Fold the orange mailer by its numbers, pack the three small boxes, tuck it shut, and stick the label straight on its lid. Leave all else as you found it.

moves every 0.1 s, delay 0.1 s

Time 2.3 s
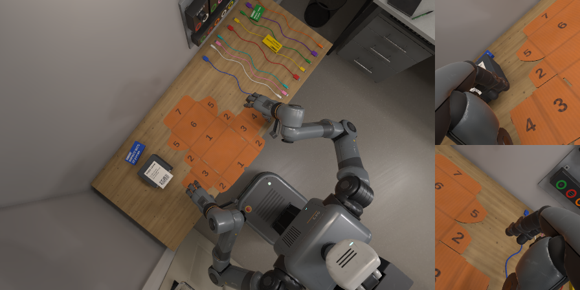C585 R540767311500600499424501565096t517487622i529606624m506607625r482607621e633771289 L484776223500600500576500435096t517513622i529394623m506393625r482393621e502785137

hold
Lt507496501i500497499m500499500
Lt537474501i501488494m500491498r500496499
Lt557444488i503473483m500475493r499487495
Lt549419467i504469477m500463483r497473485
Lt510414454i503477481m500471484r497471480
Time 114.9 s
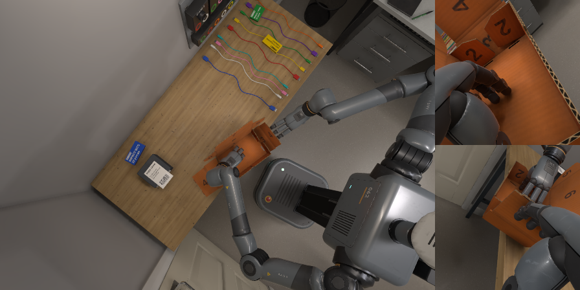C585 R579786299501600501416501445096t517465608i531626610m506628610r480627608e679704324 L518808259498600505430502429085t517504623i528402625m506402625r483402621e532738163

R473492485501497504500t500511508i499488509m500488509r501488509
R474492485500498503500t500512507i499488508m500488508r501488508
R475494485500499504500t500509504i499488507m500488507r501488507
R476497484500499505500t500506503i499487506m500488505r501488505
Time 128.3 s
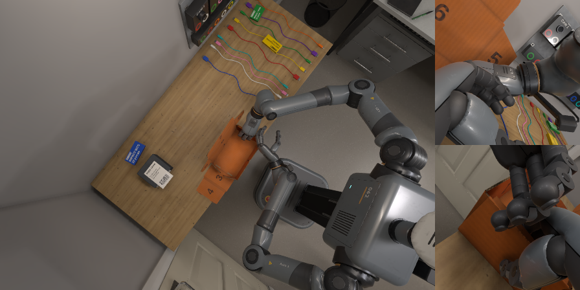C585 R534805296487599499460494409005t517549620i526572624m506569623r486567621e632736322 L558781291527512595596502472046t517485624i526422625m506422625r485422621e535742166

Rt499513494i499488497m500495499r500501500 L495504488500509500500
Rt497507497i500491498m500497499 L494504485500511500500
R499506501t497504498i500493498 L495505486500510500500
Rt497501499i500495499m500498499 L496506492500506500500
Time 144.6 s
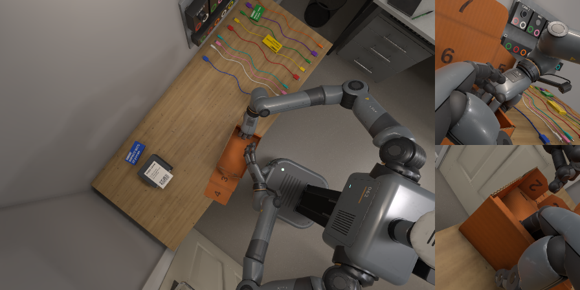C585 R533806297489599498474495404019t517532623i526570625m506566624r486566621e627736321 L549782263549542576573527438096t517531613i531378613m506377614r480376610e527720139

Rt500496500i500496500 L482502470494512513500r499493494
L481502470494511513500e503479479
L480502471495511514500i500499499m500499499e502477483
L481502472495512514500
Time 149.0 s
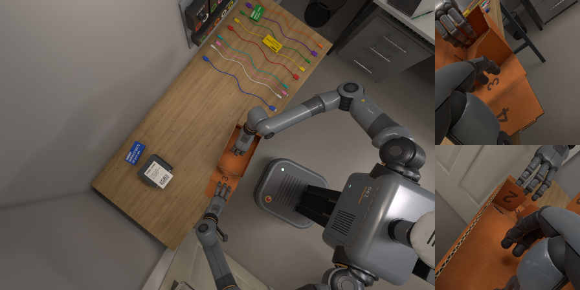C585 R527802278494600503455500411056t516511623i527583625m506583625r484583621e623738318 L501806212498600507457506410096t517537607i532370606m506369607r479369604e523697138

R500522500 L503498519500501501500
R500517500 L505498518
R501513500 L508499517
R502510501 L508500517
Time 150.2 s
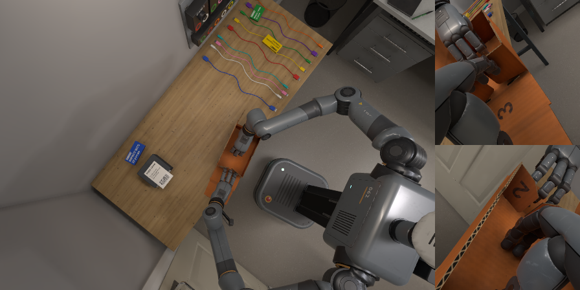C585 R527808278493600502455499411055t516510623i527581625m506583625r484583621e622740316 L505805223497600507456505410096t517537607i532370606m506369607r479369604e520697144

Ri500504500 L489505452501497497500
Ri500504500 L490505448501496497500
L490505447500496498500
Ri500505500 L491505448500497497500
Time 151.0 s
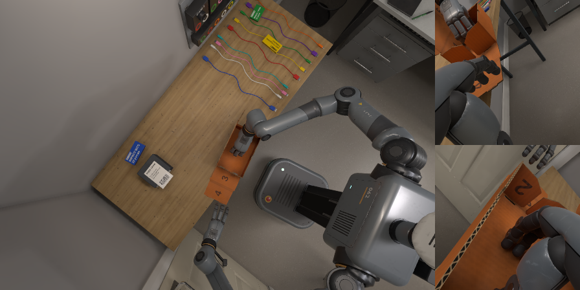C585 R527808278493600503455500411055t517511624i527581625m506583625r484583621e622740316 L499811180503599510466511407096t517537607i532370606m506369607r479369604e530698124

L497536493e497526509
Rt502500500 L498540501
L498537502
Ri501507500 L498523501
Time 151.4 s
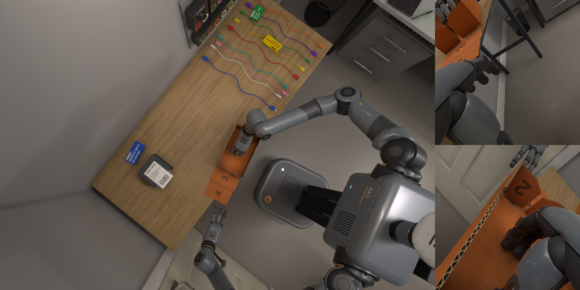C585 R527808278493600503455499411055t517511624i527582625m506583625r484583621e622740316 L498827179504599510466511407096t517537607i532370606m506369607r479369604e529710128

hold
L499501501
hold
hold
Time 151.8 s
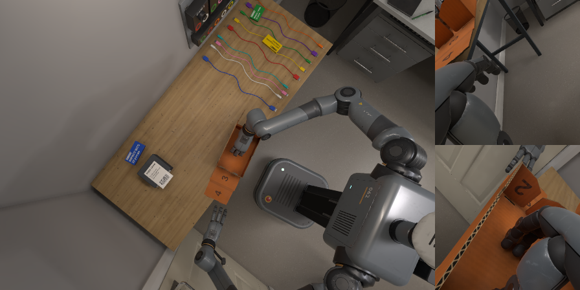C585 R527808278493600503455499411055t517511624i527582625m506583625r484583621e622740316 L499828178503599510466510407096t517537607i532370606m506369607r479369604e529712129

Rt502499500i501507500
L497501500
hold
Ri501508500
Rt502499500
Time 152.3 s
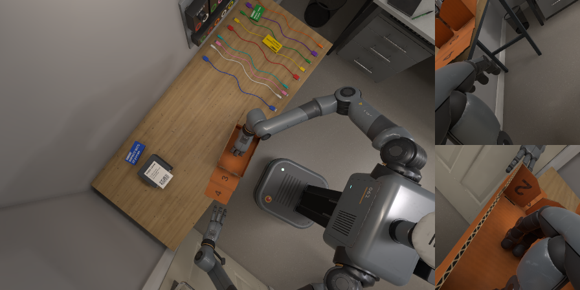C585 R527808278493600502455499411055t517511623i527582625m506583625r484583621e622740316 L498828178503599510466510406096t517537607i532370606m506369607r479369604e529712129

L498502501
hold
L501501506
L506501515
L510501522
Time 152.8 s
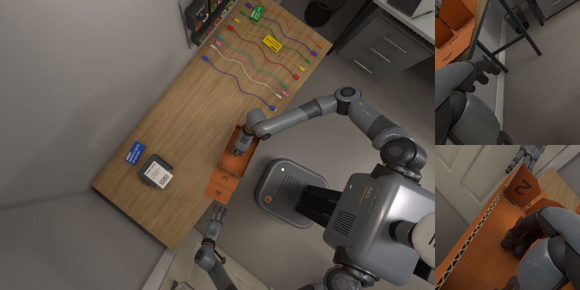C585 R527808278493600502455499410055t517511623i527582625m506583625r484583621e622740316 L499829181503599510466510406096t517537607i532370606m506369607r479369604e528712130

L511501525
Rt502498501i501508500 L507491518
L500473505
L497460498
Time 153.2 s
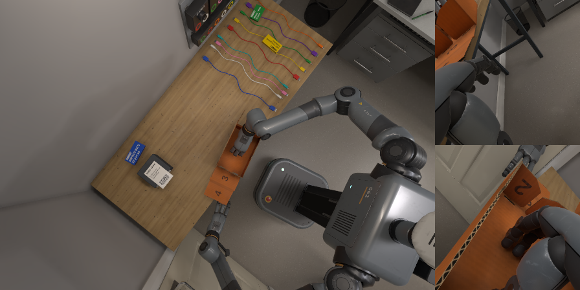C585 R526808278493600503455500411057t518510624i527586625m506583625r484583621e622740316 L502823188503599510466510406096t517537607i532370606m506369607r479369604e528707129

L499457501499500500500
L500459507497500500500
Rt501500500i500503500 L500462513496500500500
Rt500504500i500498501m500499500 L498464520496500501500
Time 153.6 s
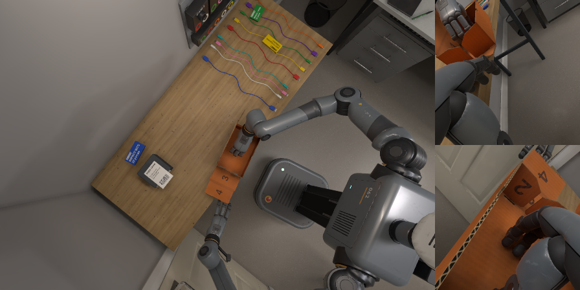C585 R526808278493600503455500411057t517510624i527585625m506583625r484583621e622740316 L503805190502600506466506406096t517537607i532370606m506369608r479369604e529693124

Rt500507499i500496500m500498499 L494464527495501501500e497479507
Ri500496500m500498500 L493466533494502501500e494482513
Ri500496500e501500500 L495470536495503501500e492484518
Rt500507500 L498477537497502501500
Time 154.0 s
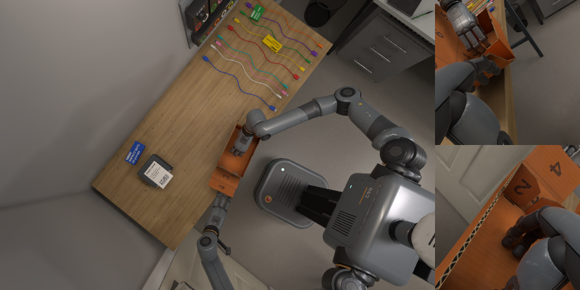C585 R526808278493600503455499411056t517510623i527585624m506581624r484583621e622740317 L501790202499600498463498407096t517537607i532370606m506369608r479369604e527684129

Rt500505500m500501500 L499485536500501500500
Rt500503500 L500493527501500499500
Rt500501500 L499498513m500499499
Ri500497500m500501500
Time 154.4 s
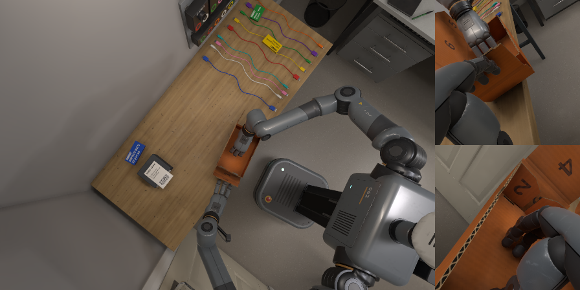C585 R526808278493600503455499411055t517512623i527584625m506582624r484583621e622740317 L501786213499600498463498407096t517537607i532370606m506369608r479369604e524683135

Rt500500501
hold
hold
Ri500498500 L504497512501501500500t500495503i499505505m500505505r501506505
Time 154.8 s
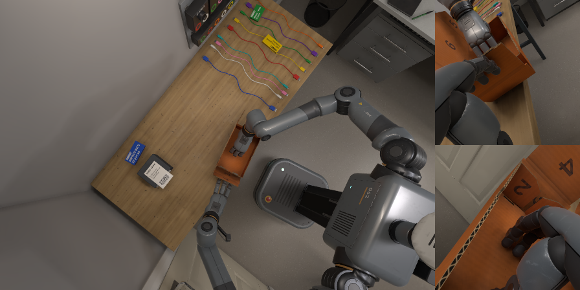C585 R526808278493600503455500411055t517512624i527584624m506582624r484583621e622740317 L501786213499600498463498407096t517537607i532370606m506369607r479369604e525683135

L509494523503502501500t500492507i499511509m500511509r501511509
L511493528503502501500t500488509i499513510m500512510r501512510
L511493529503502501500t500487508i498513509m500512509r501512509
L511495528504502501500t500490506i499512508m500512508r501512508
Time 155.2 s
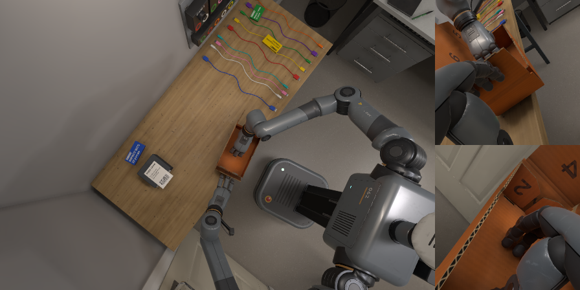C585 R526808278493600503455500411055t517512624i527584624m506582624r484583621e622740317 L505783222498600502461501408096t517527614i530382616m506381617r481381614e524683137

L511497527505501500500i499512507m500512506r501513506
Rt500499500 L510501526506500500500t500497502i499513505m500512503r501513503
L510504524507500499500t500498501i499513503m500511501r501512501
L509507522507501499500t500497501i499509500m500512500r501511500
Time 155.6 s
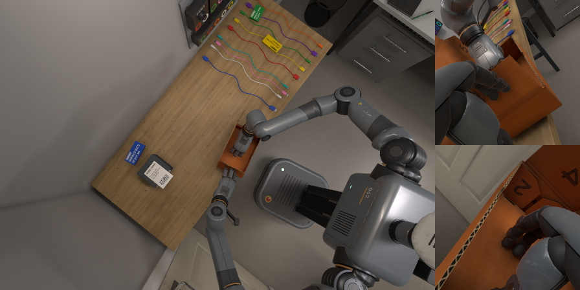C585 R526808278493600503455500411055t517512624i527584624m506582624r484583621e622740317 L511782235498599512460510409096t517518620i528402625m506399624r483399621e522687141

L507510520507501499500t500494502i499509499m500512500r501512500
L505512519507500499500t500490503i499509499m500512500r501513500
L504512519507500500500t500489503i499511500m500512500r501513500
L503513518508501501500t500490502i499506500m500511500r501507500
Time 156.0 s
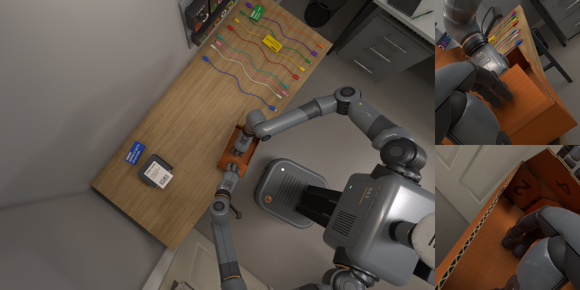C585 R526808278493600503455500411055t517512624i527584624m506582624r484583621e622740317 L514786243499597522459520411076t517508623i527417624m506414624r484415621e521696142

L502514516508503501500t500488501i500504500m500505500r500505500
L500516512507503501500t500488500i500501500m500503500r500504500
L500516509506503500500t500490499m500502500
L500515506t500490499
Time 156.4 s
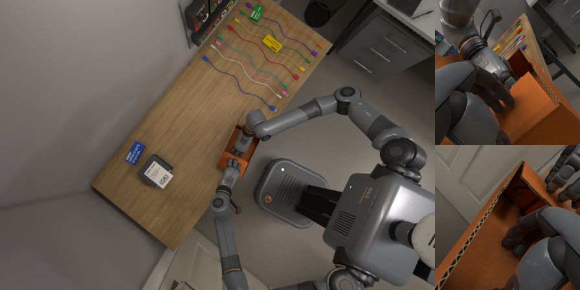C585 R526808278493600503455500411055t517512624i527584624m506582624r484583621e622740317 L515791248500594533455529416056t517494624i526422624m506421625r485421621e522707142

L500514504499500501500t500497500i500502500m500502500
L500513503496499502500t500489500i499507500m500504500
L499512501494499503500t501481498i499511499m500506499
L498510500494499503500t501486499i499511499m500507499r501510500
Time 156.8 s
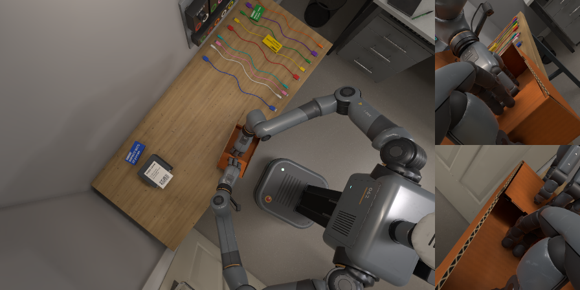C585 R526808278493600503455500411055t517512624i527584624m506582624r484583621e622740317 L515796249497596529454525415040t517483623i526426624m506425624r485421621e521709145

L498509500494499503500t500503500i500495500m500496500r500500501
L499507501i501492500r500497500
Lt499507501i501491501
Lt500503500i500495500
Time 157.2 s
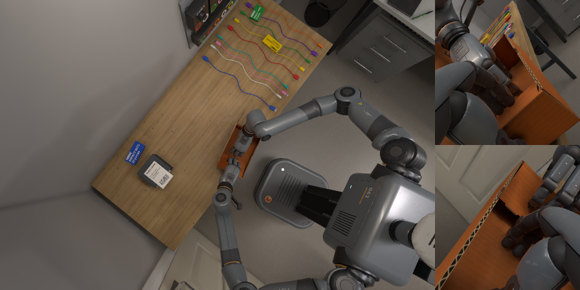C585 R526808278493600503455500411055t517512624i527584624m506582624r484583621e622740317 L515798249494597524455519413048t517485623i527420625m506422624r485422621e521707147

Lt500501500
L498503501499500500500t500495500i500498500m500502500r500503500
L497509502496499500500t500494500i500499500m500500501r500505500
L496515504494499501500i500501500
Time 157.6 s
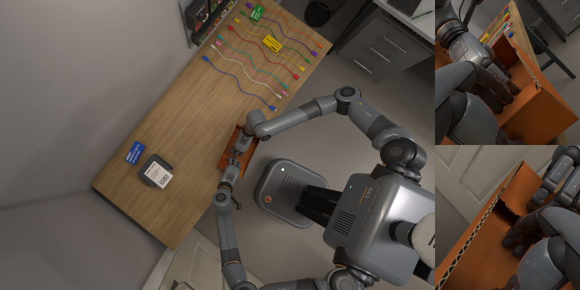C585 R526808278493600503455500411055t517512624i527584624m506582624r484583621e622740317 L515799248494597523455518413048t517484624i527417625m506421624r485423621e521707147

L494513503494499501500t500496500i500501500r500505500
L492509500494499500500t500497500r500505500
L492506498494499500500t500497500m500501499r500499500
L492504497494499500500t500497500r500499500
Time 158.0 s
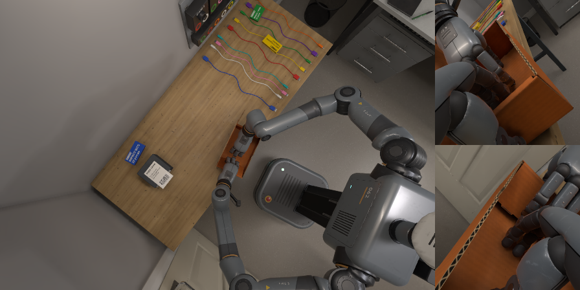C585 R526808278493600503455500411055t517512624i527584624m506582624r484583621e622740317 L512804248493599514456509411042t517478624i527418625m506421625r485426621e519705155

L494502498t500497500i500499500
L495501499497500500500t500497500
L496500499t500497500r500501500
L498498501t500497500m500500501r500501500
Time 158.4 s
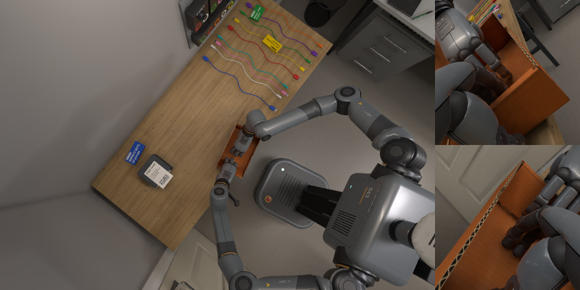C585 R526808278493600503455500411055t517512623i527584624m506582624r484583621e622740317 L511804247493599509456505410040t517475624i527417625m506420624r485424621e518702157

Lt500497500m500500501r500501500
Lt500497500m500501500
L498501500m500501499r500501500
Lt500498500
Lt500498500
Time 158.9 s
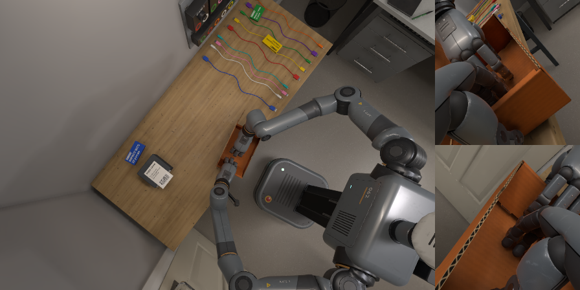C585 R526808278493600503455500411055t517512623i527584624m506582624r484583621e622740317 L511803247493599509456505410035t517470624i527417625m506419625r485423622e518701157

Lm500501500
Lt500498500m500501500
Lt500498500m500501500
Lt499498500m500501500
Lt499498500
Lt500498500
Lt500497500
Lt500502500r500501499
Lt501490496i499507499m500504499r500503499
L499499501t503477491i499515499m500508499r500504499
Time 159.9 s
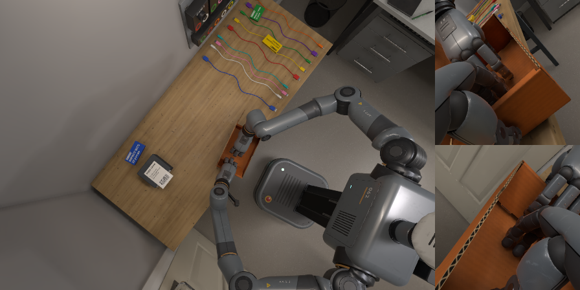C585 R526808278493600503455500411055t517512623i527584624m506582624r484583621e622740317 L511803247493599509456505410033t517467624i527417625m506419625r485423621e518701157

L499498502t504469485i498519497m500511497r500505499
L500500503t504473487m500508498
L501503505t504473487i499514497m500507498r500504500
L501505505500500500500t504475488
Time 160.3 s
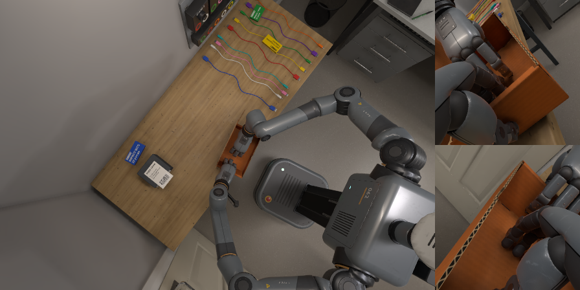C585 R526808277493600503455500411056t517511624i527583624m506582624r484583621e622740317 L510803246493599509456505410018t517460621i526426624m506426623r485427620e518701156

R503510504 L501507505m500506499
L501508505t503476489i499512498m500505499r500503500
L501509504t503478490i499511498
hold
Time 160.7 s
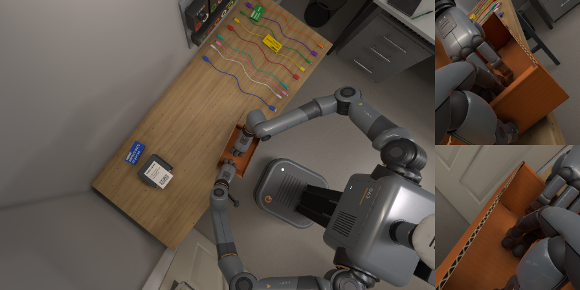C585 R526808278493600503455500411055t516511624i527583624m506582624r484583621e622740317 L511804246492599510457506410018t517461622i526426624m506426623r485428621e518702156

Li499510498
Lt503479491
hold
Lt504476489i499512498
Lt504473487i499513497m500506499
R502511503 L500508503i499514497
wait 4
L501507504
L501506504
L500505504
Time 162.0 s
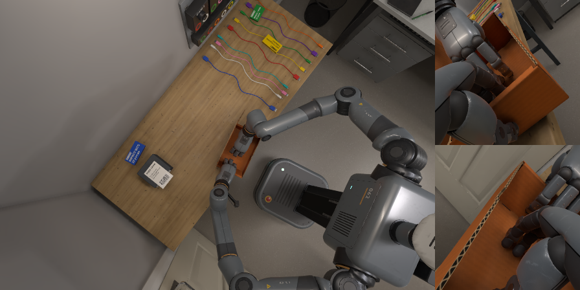C585 R526808278493600503455500411055t516511624i527583624m506582624r484583621e622740317 L511804246493599510456506410018t516461622i526427624m506427623r485428621e518702156

hold
hold
L501500504t504475488i499512498m500505499
L501497505t504477490i499511498
L501500505t504479490i499510498m500504499r500502500
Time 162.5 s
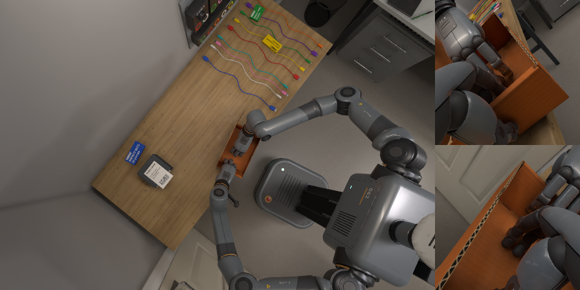C585 R526808278493600503455500411055t516511624i527583624m506582624r484583621e622740317 L510803246493599509457505410017t517461622i526427624m506427623r485428621e518701156

L501503505t503480491i499509498r500501500
L502505504t503482492i499508498m500503499
L502508504t503483493i500507499
L501508504m500502500
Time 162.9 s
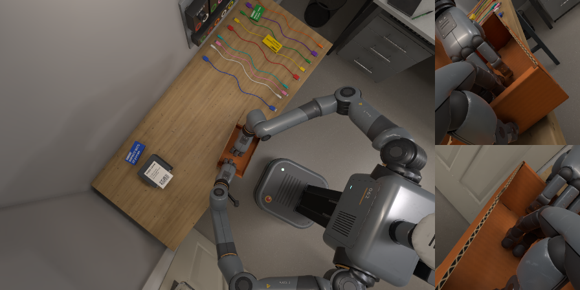C585 R526808278493600503455500411055t517511624i527583624m506582624r484583621e622740317 L510804246492599510457505410018t517461622i526427624m506427623r485428621e518702156

L501508504
Lt503482493m500503500
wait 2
L501508503t504475488i499512498m500505499
Lt504473487i499513497m500506498
Lt505472487i499514497m500507499r500505499
L501508503
Li499514497m500507499
L501507503t505472486m500507498
